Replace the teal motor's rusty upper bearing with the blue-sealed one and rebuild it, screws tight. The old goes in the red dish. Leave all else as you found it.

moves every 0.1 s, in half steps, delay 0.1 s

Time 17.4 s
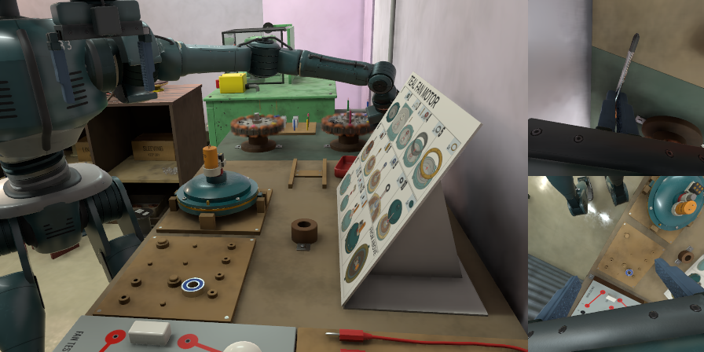C522 R441528408499600499581501559110e378484371 L588585529532588536405528516004e498526530

L476402467
L472404465
L468408467501500501500
L457420464499504504500
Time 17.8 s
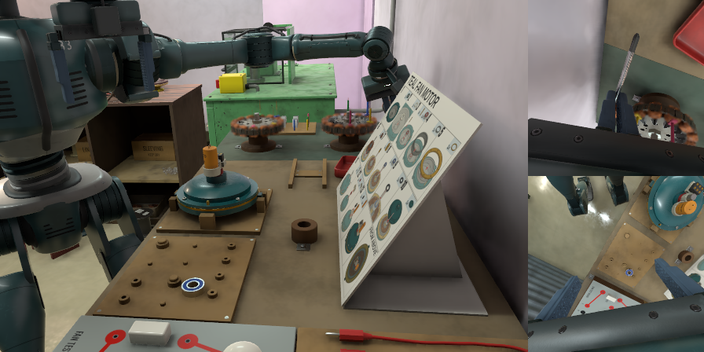C522 R441528408499600499581501559110e378484371 L581561521532588536405527516004e497522533

L444438461495510509500
L425460460488516516500
L413478459485520522500
L405488457484522523500e474492536
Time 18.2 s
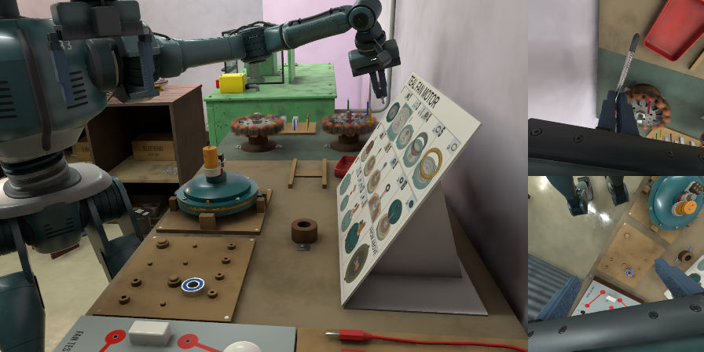C522 R441528408499600499581501559110e378484371 L568552513528592528405521523004e492519539

L404492456482524525500e473496535
L401494456484524526500e474498530
L398494456484524526500e474494528
L400494457484524523500e475496526
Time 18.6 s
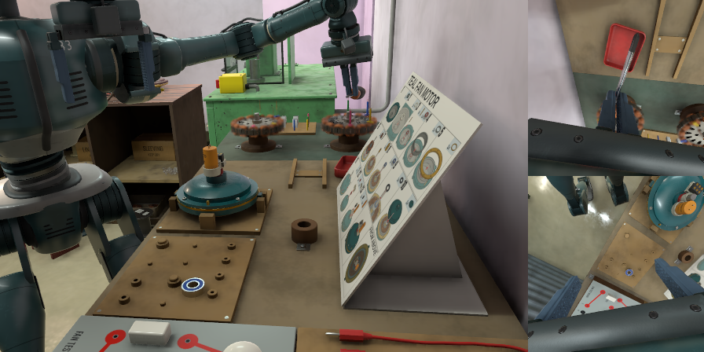C522 R441528408500600499581501559110e378484371 L548550504515598513408509538004e487518546

L404492459484522523500e479502522
L421492467486518520500
L443496476491520516500
L470500485496550510500e492488506
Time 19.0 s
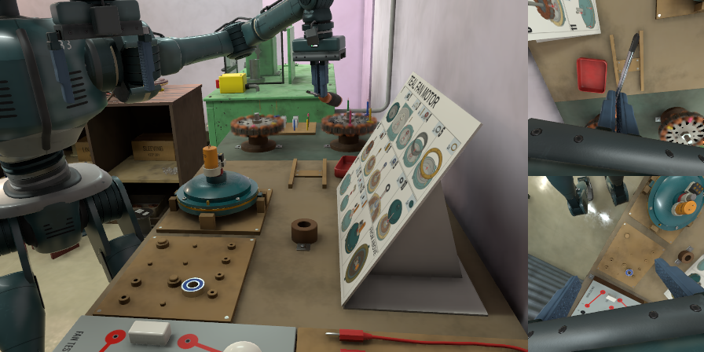C522 R441528408500600499581501559110e378484371 L528548496501600501415501553004e483518549

L490500493499584504500e497492503
L499500499499602501500
L501500499499606501500
L500502500499604501500
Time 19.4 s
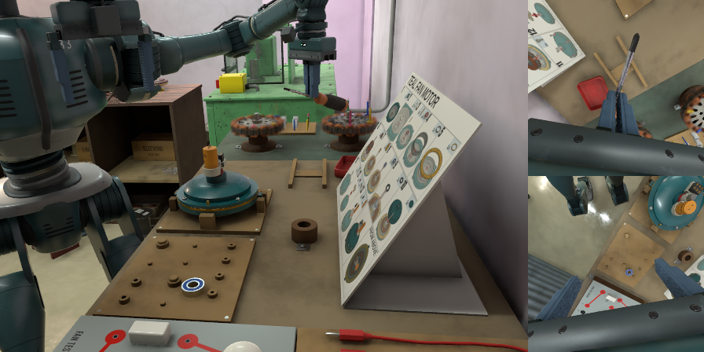C522 R441528408500600499581501559110e378483371 L527548495500600500468500595004e483517550

L500500500500604500500
L501498501500606500500
L500498500500606500500e501504499
L500500500500604500500
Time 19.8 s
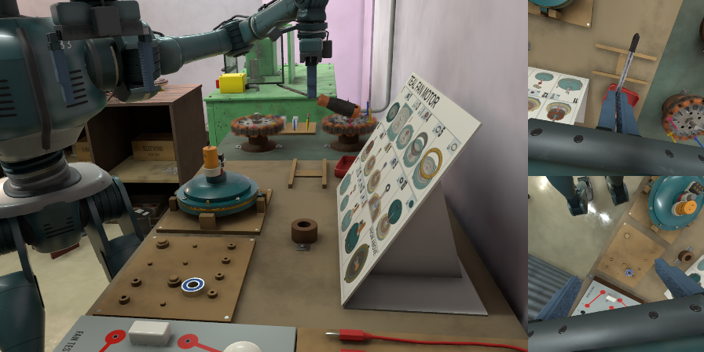C522 R441528408500600499581501559110e378484371 L527548495500600500534500594004e483517550

L500500500500606500500
L500498500500606500500
L500500500500604500500e503508500
L500500500500604500500
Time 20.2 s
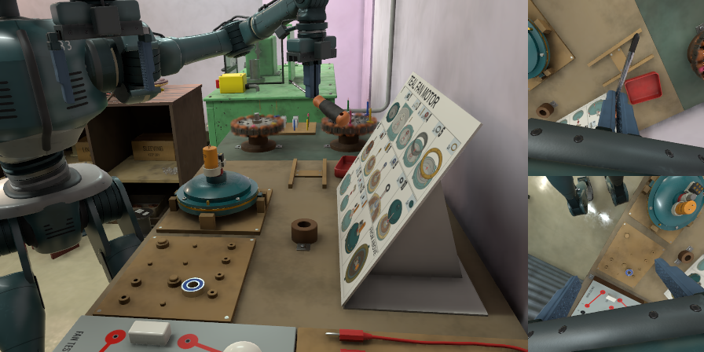C522 R441528408500600500581501559110e378484371 L527548495500600500590500543004e483518550

L498500496497600500500
L490496479490568505500
L482490458480532509500
L474488443473516513500
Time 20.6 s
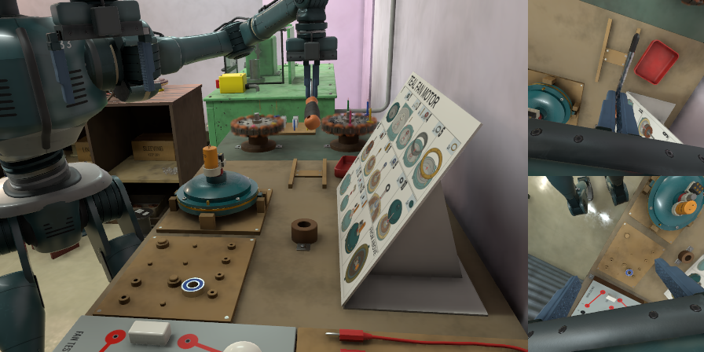C522 R441528408500600499581501559110e378483371 L526548492497600496599502485004e484518549

L471488437469514515500
L470486436469514515500
L470484436469514515500
L469484434469514515500
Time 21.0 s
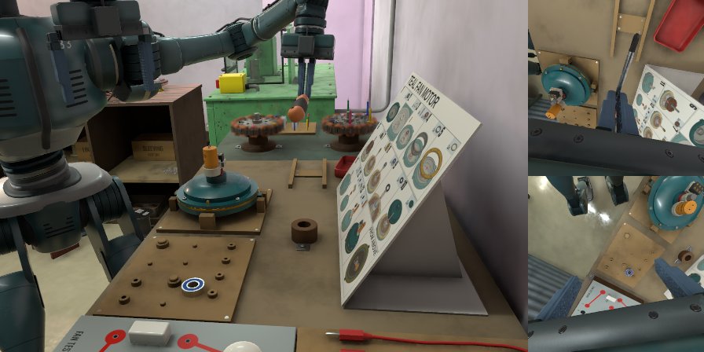C522 R441528408500600499581501559110e378483371 L520545479486596475596508474004e485519547

L470486436468514516500
L470484436469514518500
L470484436471514516500
L470484436469514515500
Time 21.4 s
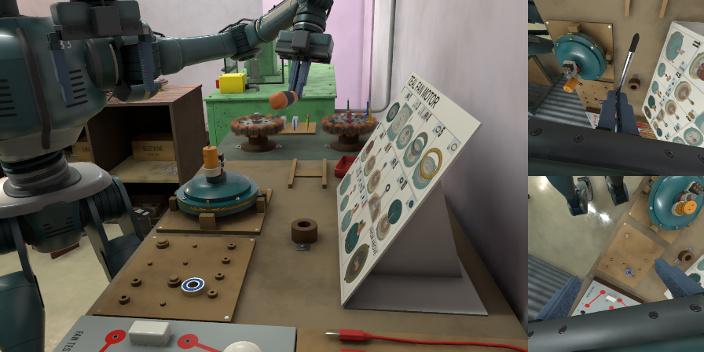C522 R441528408500600499581501559110e378483371 L513541463469584455591512460004e488519545

L469482437469514515500
L470482439469514515500
L472484443472512515500
L482488464482508510500
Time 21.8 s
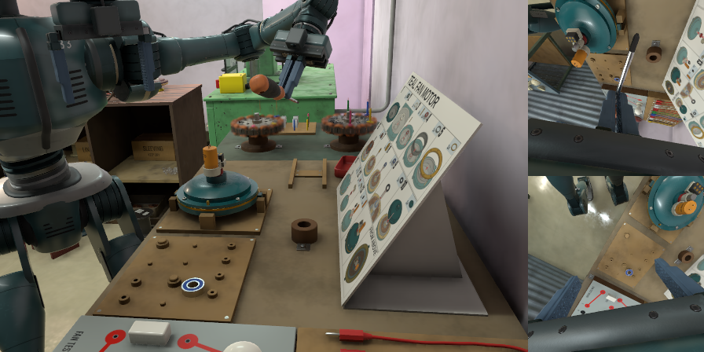C522 R441528408500600499581501559110e378483371 L507538451457570443586511450004e491520541

hold
hold
hold
hold
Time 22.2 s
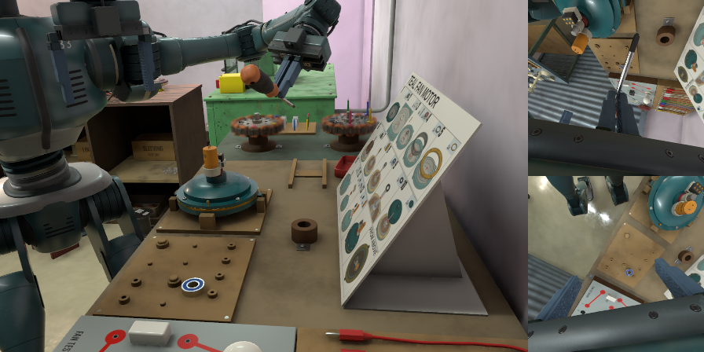C522 R441528408500600499581501559110e378483371 L506537448454566440584511447004e491520541

hold
L488492475486506506500
L475486448473512513500
L469482437469514515500
L470480439469514515500
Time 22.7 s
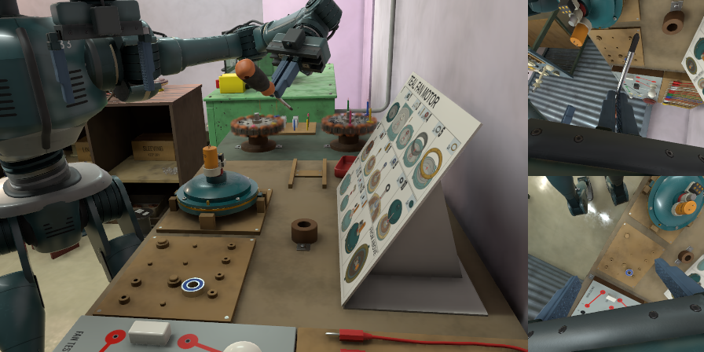C522 R441528408500600499581501559110e378483371 L502535441447556436580509441004e493520538

L470480441468514516500
L472480443469514515500
L475482448473512513500
L479484458478510512500
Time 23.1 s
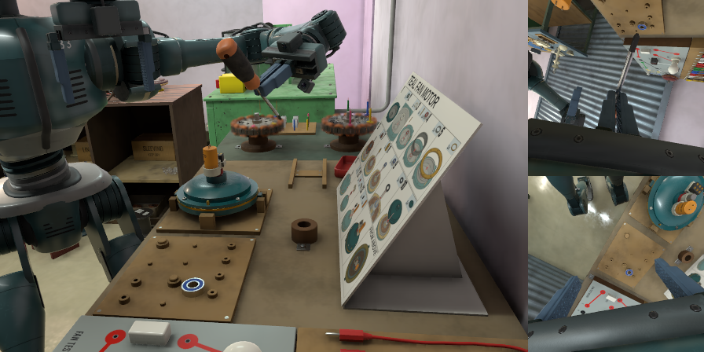C522 R441528408500600499581501559110e378483371 L495531427434532432572502431004e498522530

L488492478487506507500
hold
hold
L500500500
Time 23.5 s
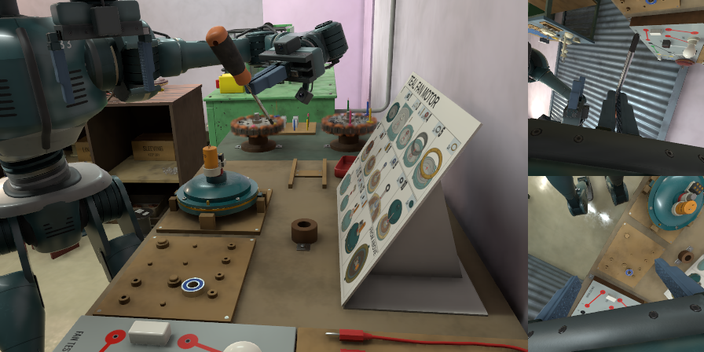C522 R441528408500600499581501559110e378483371 L494530424431526432570500429004e499523528

hold
B500500506
B501499516
B501497528
B502495539
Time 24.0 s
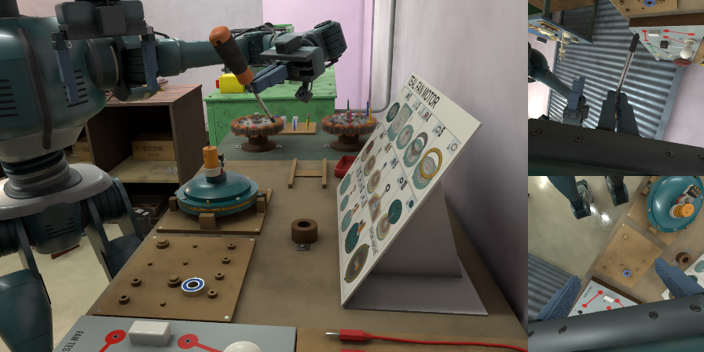C522 R443528411500600499578501562110e382483370 L496530429434526429573501432004e496523533

B502494549
B503494558
B503493566
B504493572
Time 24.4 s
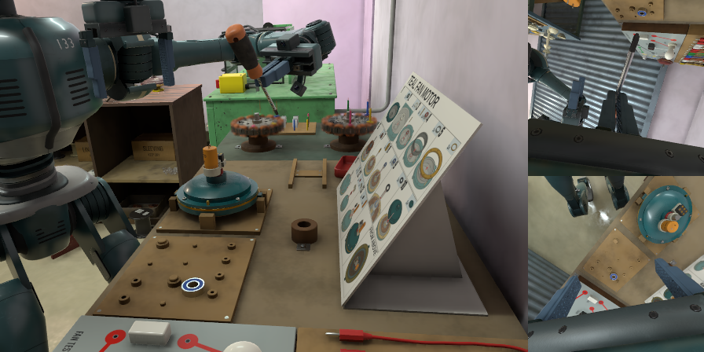C522 R451528420500600499567501575110e397483370 L499530447447526419584500445004e483523549

B504492576
B504492578
B504491579
B504492578
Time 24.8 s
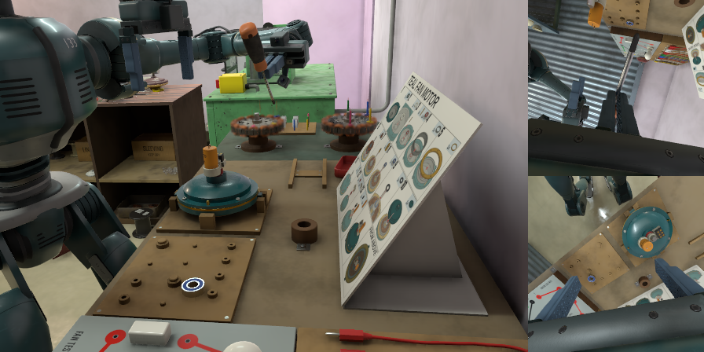C522 R458528435500600499548501588110e418483374 L499530472467526409594500466005e459523568

B504492575
B504493571
B503493565
B503494557
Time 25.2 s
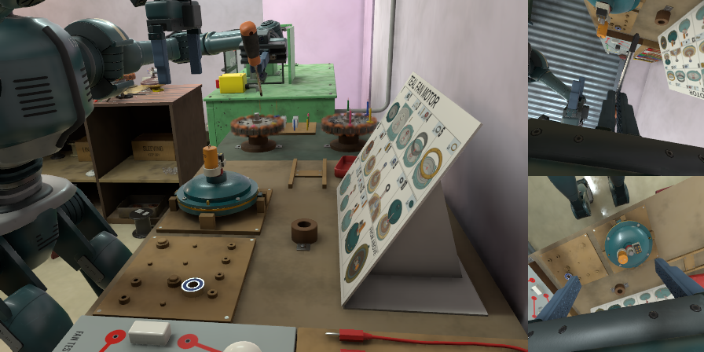C522 R462528451500600499526501597110e435483381 L494530497489526404599500489005e435523580

B502495548
B502496538
B501497527
B501498516
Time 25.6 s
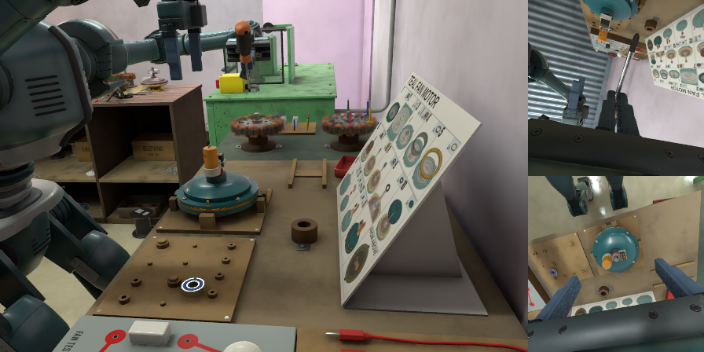C522 R463528458500600499516501599110e444483387 L489530507499526403600500499005e420523585

hold
hold
hold
hold
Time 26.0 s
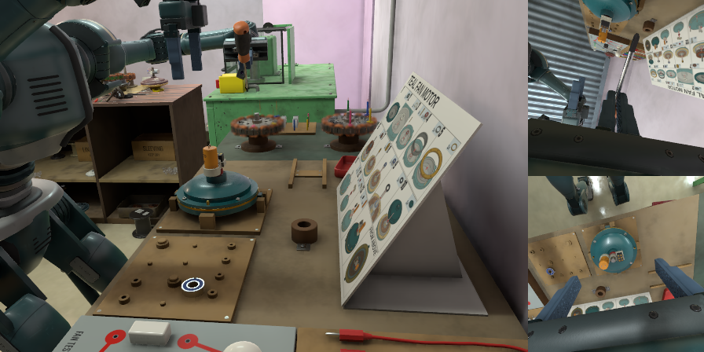C522 R463528459500600499515501599110e445483388 L489530508500526403600501500005e419523585

R508522494500500500482
R521546487
R533572479
R540588475
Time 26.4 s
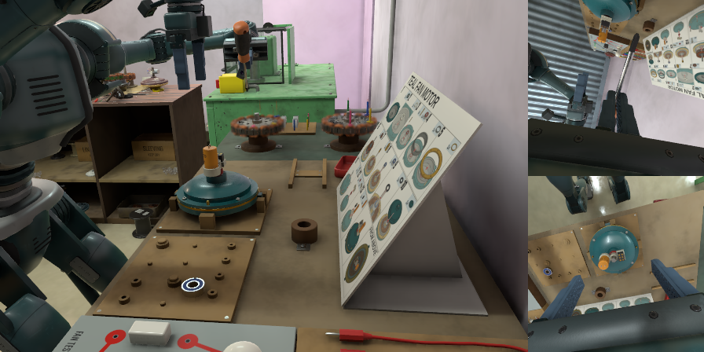C522 R468539456500600499515501599092e447488385 L489530508500526403600500500005e419523585

R542596473
R540592475
R532576478501500499500
R524554484e505524489
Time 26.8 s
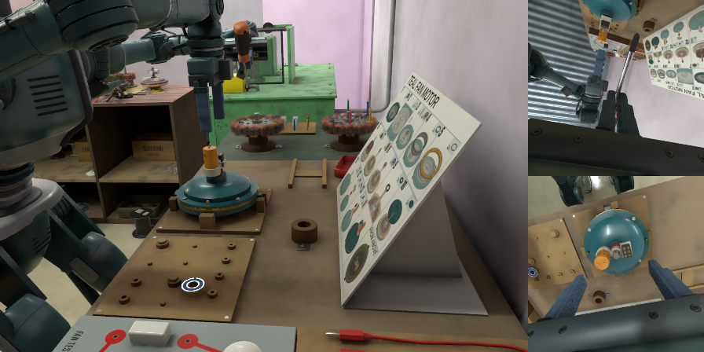C522 R475556451500600500515500599092e451499381 L489530508500526403600501500005e419523585

R511526491e501508496
R504508498
hold
hold
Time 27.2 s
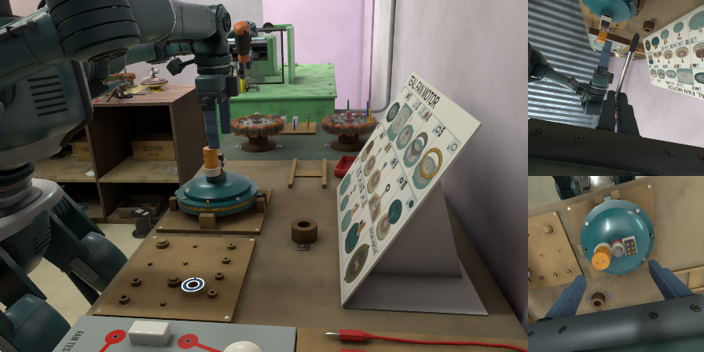C522 R477559450500600500515500599092e451500380 L489530508500526403600501500005e419523585

R492512503
R483528506
R480540506499500501500
R480542506
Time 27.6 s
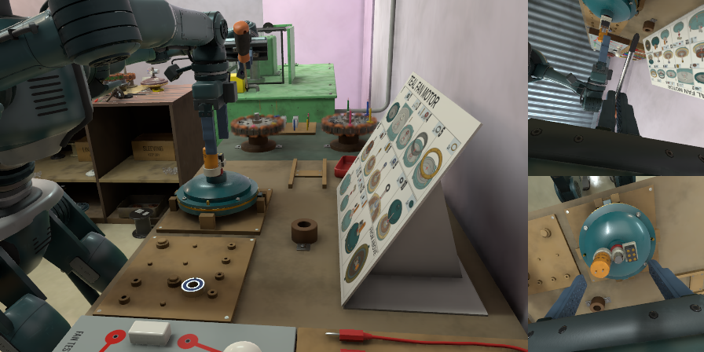C522 R474564451500600499515501599092e452502380 L489530508500526403600500500005e419523585

R485540505
R492536503
R497530500
R499524501
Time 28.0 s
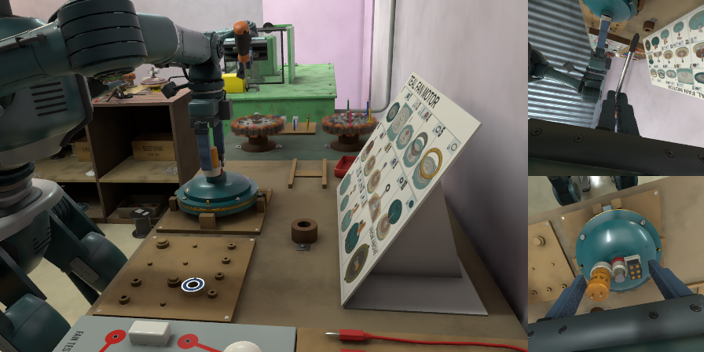C522 R472573451500600499515501599092e453506381 L489530508500526403600500500005e419523585

R500514500
hold
R500500500
R500500500500500500480
hold
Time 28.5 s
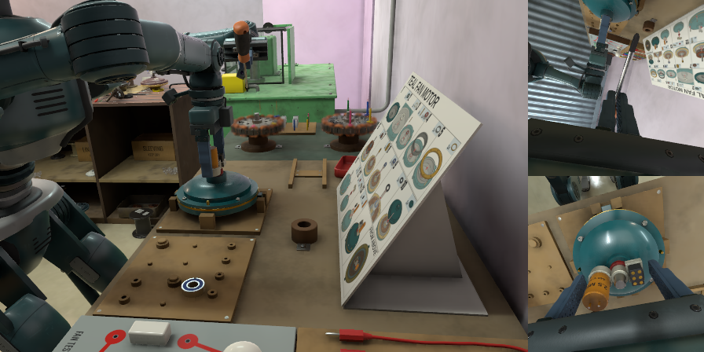C522 R472574452500600499515501599092e453507381 L489530508500526403600500500005e419523585

hold
hold
hold
hold
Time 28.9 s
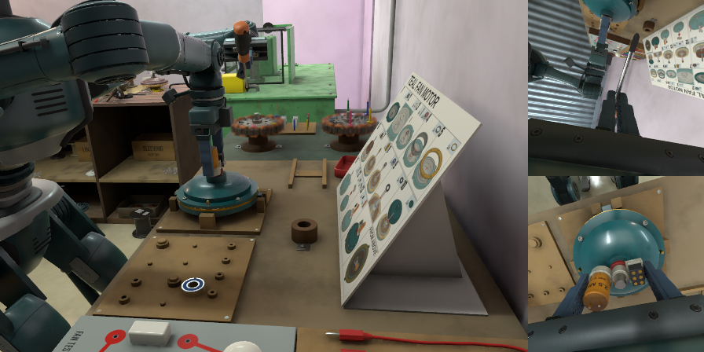C522 R472574451500600499515501599077e453507381 L489530508500526403600500500005e419523585

R500500500500500500495
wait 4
R500486500
R500468500
R500450500
R499442499
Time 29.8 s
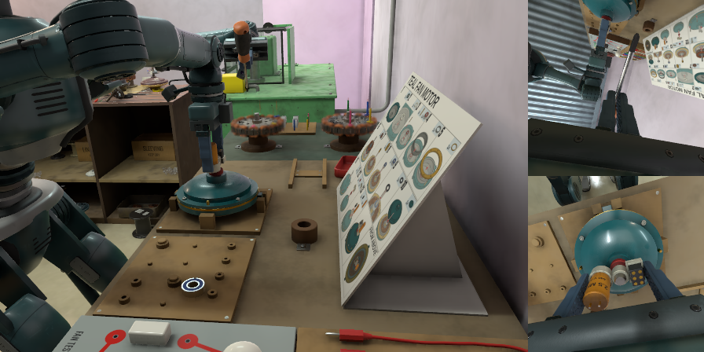C522 R472568452500600499515501599077e452504381 L489530508500526403600500500005e419523585

R498434493
R495438482e485464483
R486462454
R475488424
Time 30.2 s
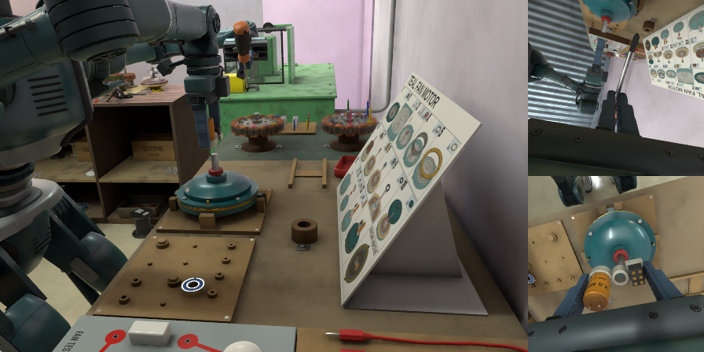C522 R470556447500600499515501599077e449498376 L489530508500526403600500500005e419523585

R472508407
R470516403
R469520402e451512407
R468522400e444512411
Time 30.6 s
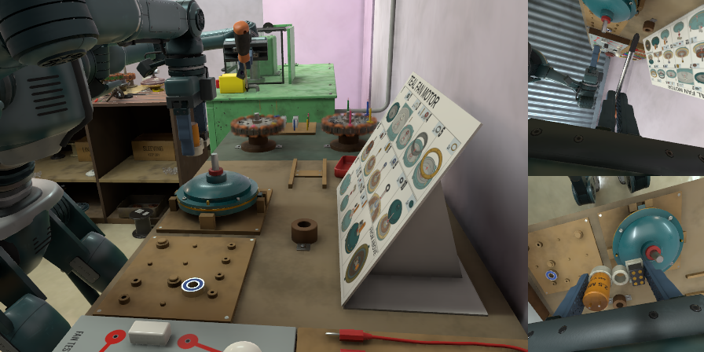C522 R464559427500600500515500599077e440500356 L489530508500526403600501500005e419523585

R469526402e438518414
R472532405
R475550416
R478570433
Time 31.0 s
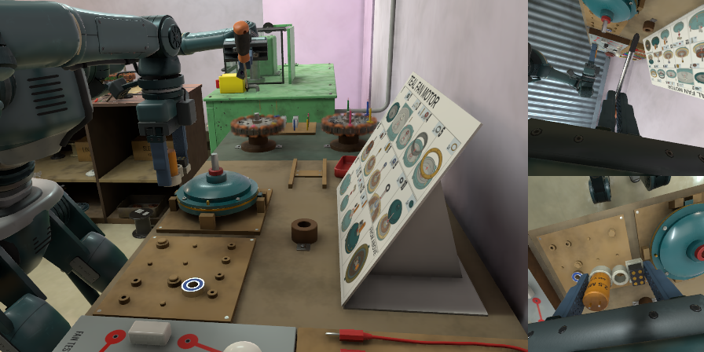C522 R458565409499600500515500599077e427506339 L489530508500526403600501500005e419522585

R486588457
R494596480499500499500
R498594493e509536503
R499586499
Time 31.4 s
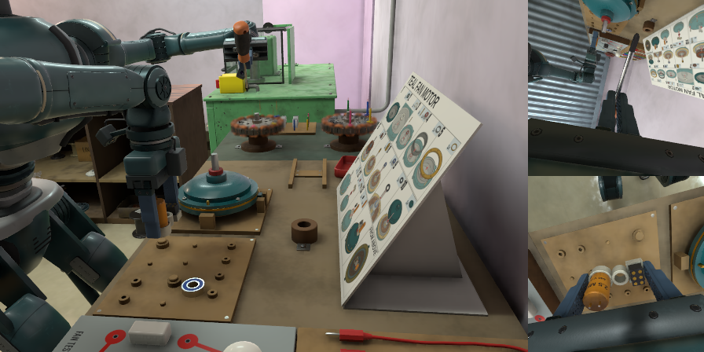C522 R455584401499600499515501599077e425515335 L489530508500526403600501500005e419523585

R500562500
R501536501
R500516500
hold
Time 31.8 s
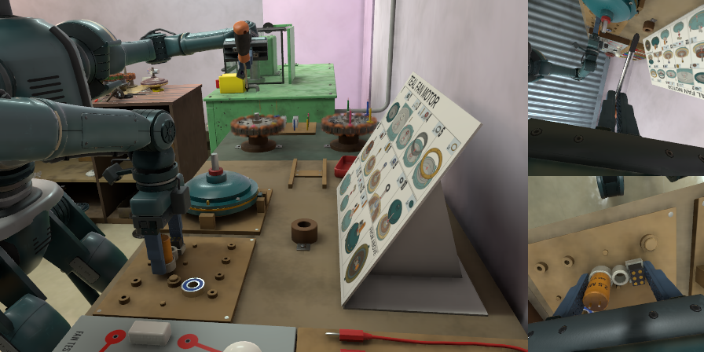C522 R455596401500600499515501599077e426519336 L489530508500526403600500500005e419523585

hold
R500500500500500500513
hold
hold
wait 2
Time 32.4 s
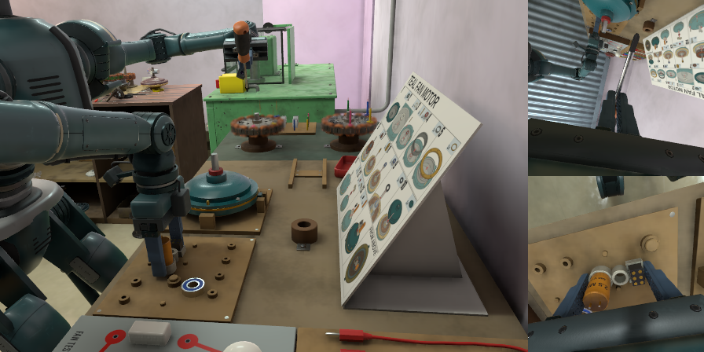C522 R455596401500600499515501599085e426519336 L489530508500526403600501500005e419523585

hold
hold
hold
R500488500
R500468500
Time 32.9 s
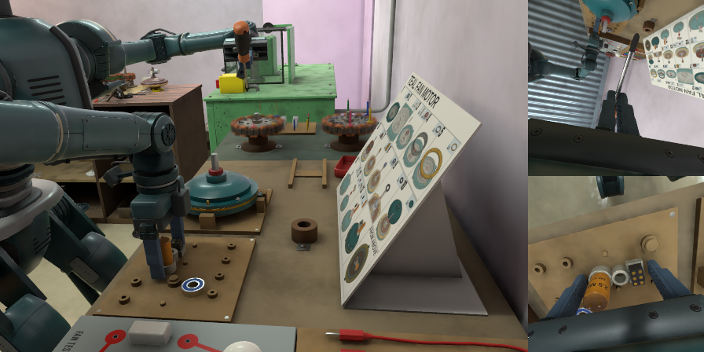C522 R455595401500600499515501599090e426519336 L489530508500526403600501500005e419523585

R500442500
R500418500
R503408511500500500460
R509412531500500500460e518452522
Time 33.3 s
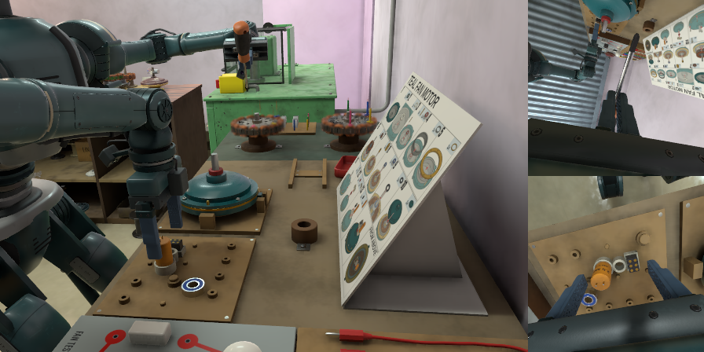C522 R455582401500600499515501599090e424512335 L489530508500526403600500500005e419523585

R517428558500500503460e542454543
R525452579500498503462e561466563
R528468593
R528474595
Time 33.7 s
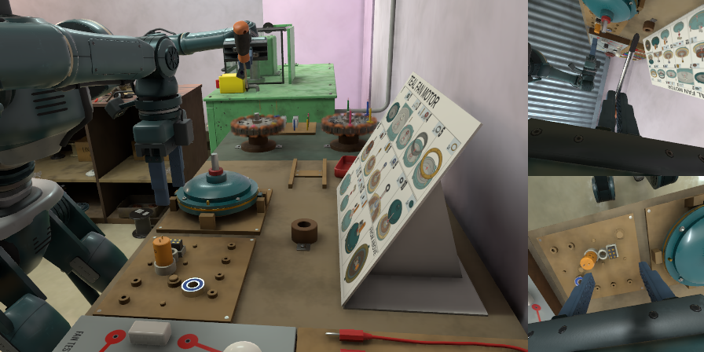C522 R460567417499600499514501599053e436505348 L489530508500526403600501500005e419523585

R528474595
R529474594
R529474594
R529474594e535484588
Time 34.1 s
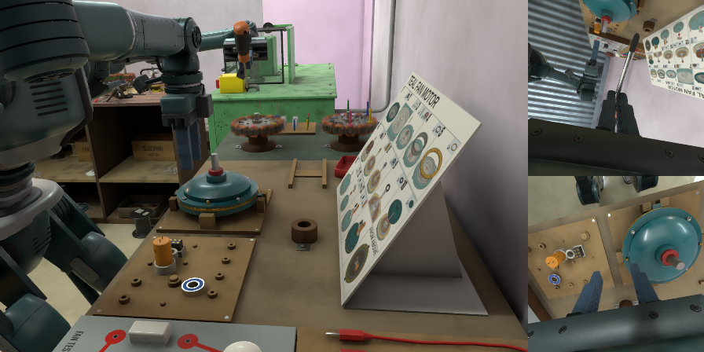C522 R466562434499600499514502599042e447502366 L489530508500526404600500500005e419523585

R526494586e528492581
R522526573e525510570
R514554549
R506568522
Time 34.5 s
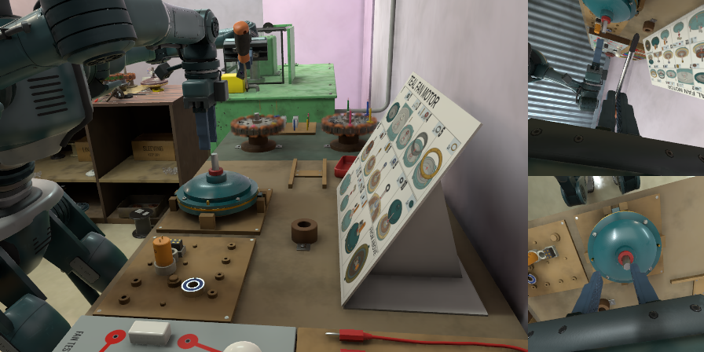C522 R471564452499600498514502599042e452503382 L489530508500526403600500500005e419522585

R502564504
R501548499
R500528500
hold
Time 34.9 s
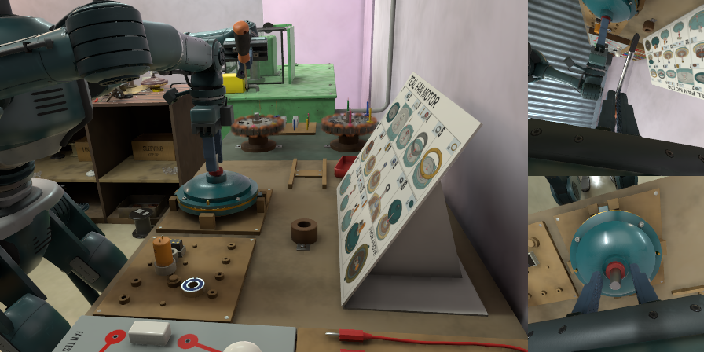C522 R472576453499600499514501599042e454509383 L489530508500526403600501500005e419522585

R500502500
hold
R501500499500502500481
hold
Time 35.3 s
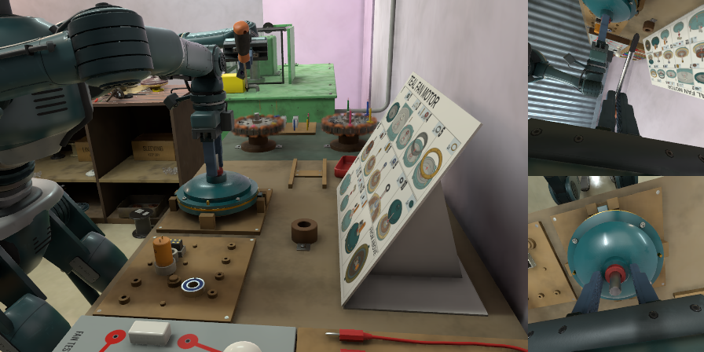C522 R472577453499600499514501599039e454509383 L489530508500526403600500500005e419522585

hold
hold
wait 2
R499500501501498499493
R499500501501498499504
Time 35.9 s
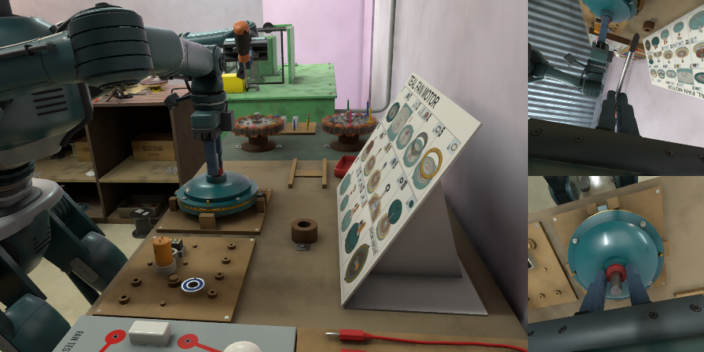C522 R472577453499600499515501599029e454509382 L489530508500526403600500500005e419522585

hold
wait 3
R500484500
R500466500
R500442500
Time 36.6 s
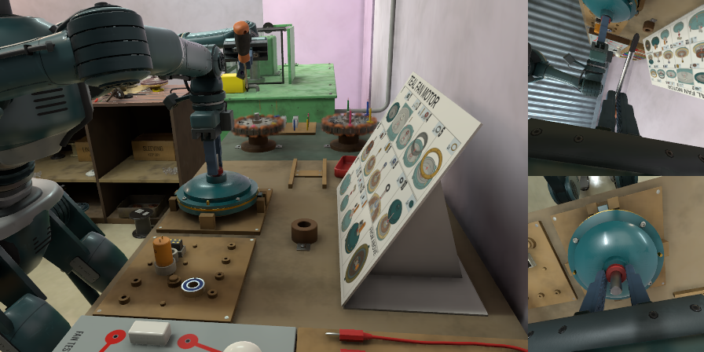C522 R472575453500600499514501599029e453507382 L489530508500526403600501500005e419522585

R500430497
R500426483
R500438462
R500476434
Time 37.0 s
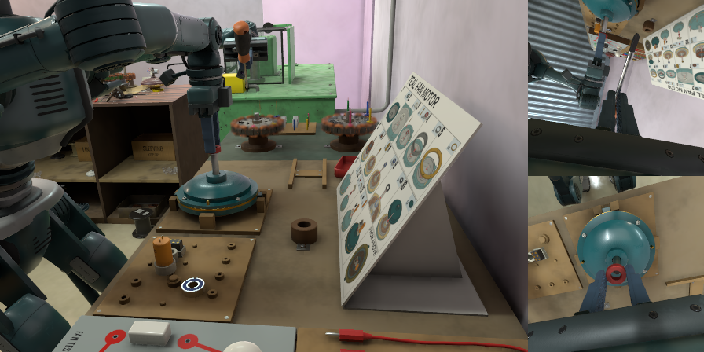C522 R472559449500600500514500599029e451501378 L489530508500526403600500500005e419522585

R500516412e475506424
R502536400e469516416
R500540401e467524419
R500550409e467526430
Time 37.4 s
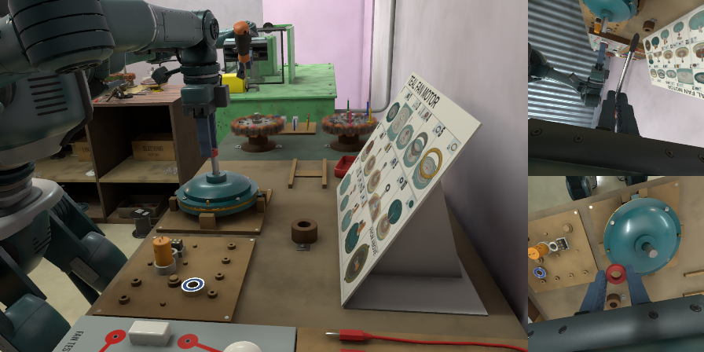C522 R472563432500600500514500599029e444504361 L489530508500526403600501500005e419523585

R501564421
R501580446
R499594469
R500594486
